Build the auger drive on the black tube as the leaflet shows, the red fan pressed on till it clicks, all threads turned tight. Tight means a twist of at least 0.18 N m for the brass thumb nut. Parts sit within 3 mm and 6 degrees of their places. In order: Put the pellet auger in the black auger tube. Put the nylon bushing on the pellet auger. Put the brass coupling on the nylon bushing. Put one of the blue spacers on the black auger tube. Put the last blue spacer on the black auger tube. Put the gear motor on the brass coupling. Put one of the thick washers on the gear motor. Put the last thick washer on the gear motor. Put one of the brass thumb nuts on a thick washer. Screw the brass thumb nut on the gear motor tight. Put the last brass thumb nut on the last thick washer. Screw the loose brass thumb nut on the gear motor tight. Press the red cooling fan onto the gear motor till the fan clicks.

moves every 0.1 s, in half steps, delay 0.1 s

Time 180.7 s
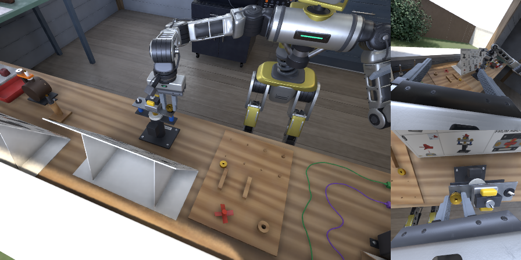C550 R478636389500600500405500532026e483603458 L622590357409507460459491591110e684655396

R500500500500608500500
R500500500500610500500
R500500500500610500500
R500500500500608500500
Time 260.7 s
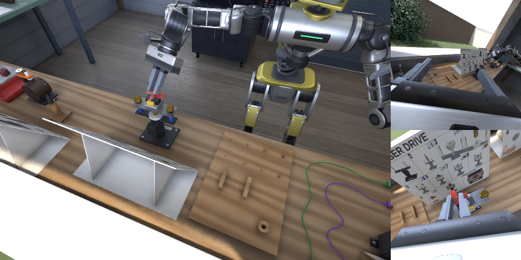C550 R464618391461578451422500563015e482597484 L622590357409507460459491591110e684655396

R487506517
R496502505
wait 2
R500502500
R500506500500498500500
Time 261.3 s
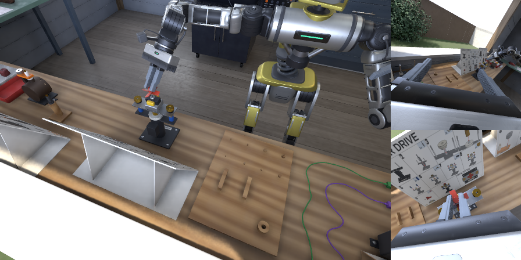C550 R462619394460578452423500564015e484596489 L622590357409507460459491591110e684655396

R501510502
R501510502
R500510500
R500510500
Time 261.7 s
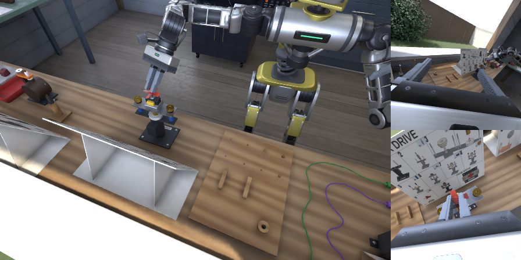C550 R462620394461578452423500563015e484596490 L622590357409507460459491591110e684655396

R500510500
R500512500
R500512500
R500510500
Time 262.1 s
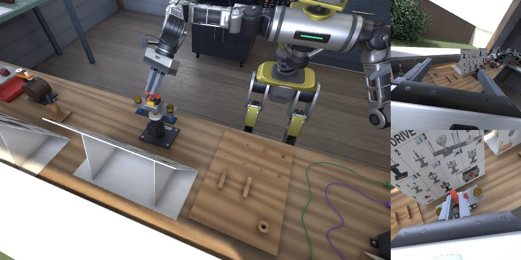C550 R462623394461578452423500563015e484596491 L622590357409507460459491591110e684655396

R500514500
R500520500
R500524500
R500528500
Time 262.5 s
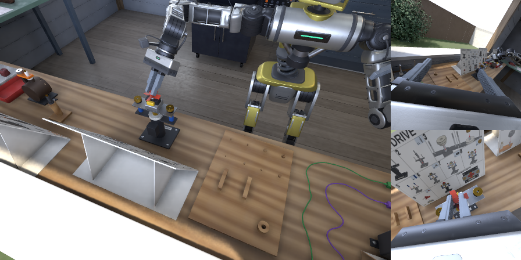C550 R462623394460577451423500563015e484596492 L622590357409507460459491591110e684655396

R500532500
R500536500
hold
R496504498502500499500
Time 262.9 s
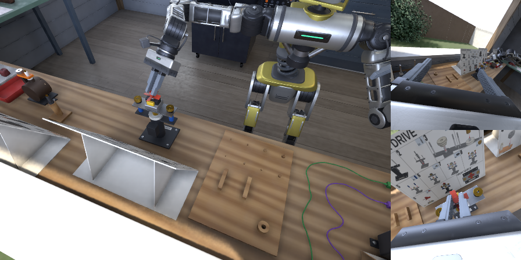C550 R462623394459576449423500563015e484596492 L622590357409507460459491591110e684655397

hold
hold
hold
hold
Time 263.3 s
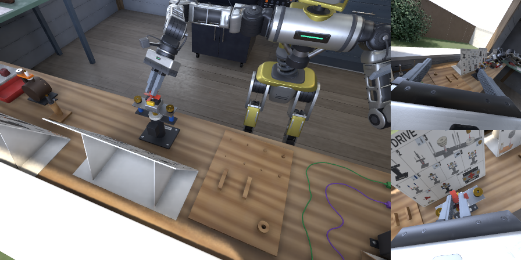C550 R462623394460576450422500563015e484596492 L622590357409507460459491591110e684655396

hold
R496498498
R496494498
hold
hold
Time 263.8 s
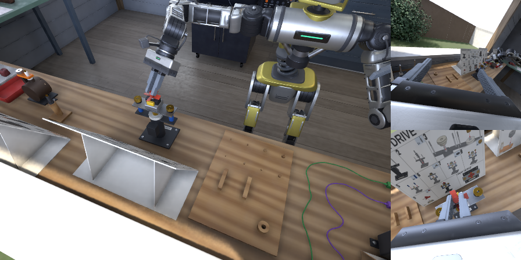C550 R462623394460577450422500563015e484596492 L622590357409507460459491591110e684655396

hold
hold
hold
R500500500500500500500
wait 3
R500500500500500500516
hold
hold
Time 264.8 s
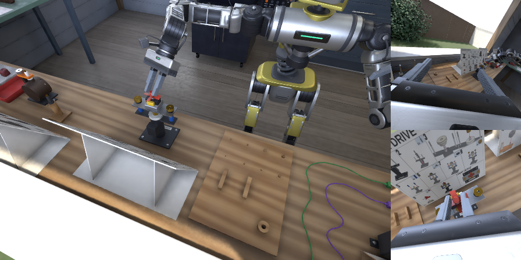C550 R462623394460577450422500563031e484596492 L622590357409507460459491591110e684655396

hold
R500494500
R499480498498500501500
R501466502498500501529
R511456512
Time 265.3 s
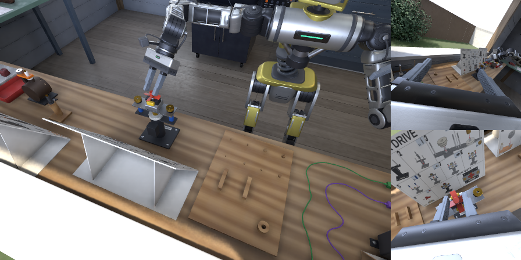C550 R462621394460577450422500563031e484596492 L622590357409507460459491591110e684655396

R528456524
R550464540
R563472553
R569476556
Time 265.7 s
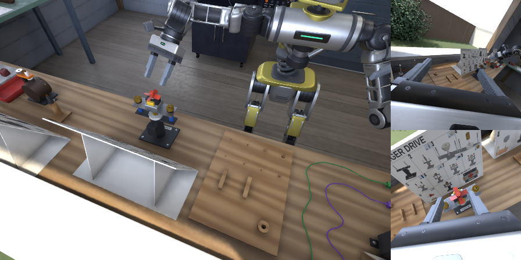C550 R468612399460576450422500563060e485595495 L622590356409507460459491591110e684655396

R567476555
R565478554
R557482547
R539488533
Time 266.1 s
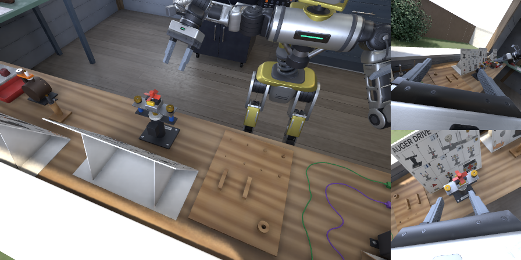C550 R483607411459576449422500563060e488593503 L622590356409507460459491591110e684655396

R523494518
hold
hold
hold
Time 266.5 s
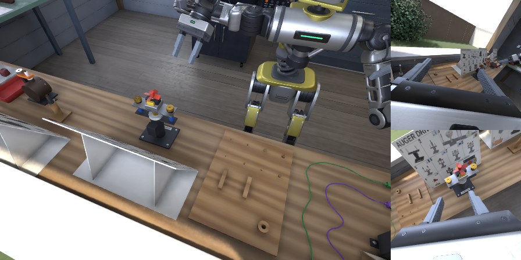C550 R489605416460576450422500563060e490593506 L622590357409507460459491591110e684655396

R500500500
hold
hold
hold
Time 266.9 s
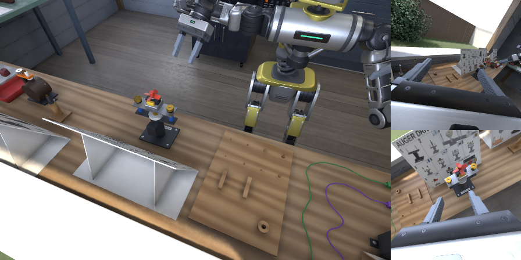C550 R489605416460577450422500563060e490593506 L622590357409507460459491591110e684655396

hold
hold
hold
hold
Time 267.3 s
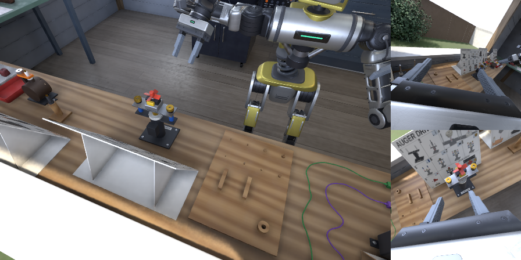C550 R489605416460577450422500563060e490593506 L622590357409507460459491591110e684655396

done
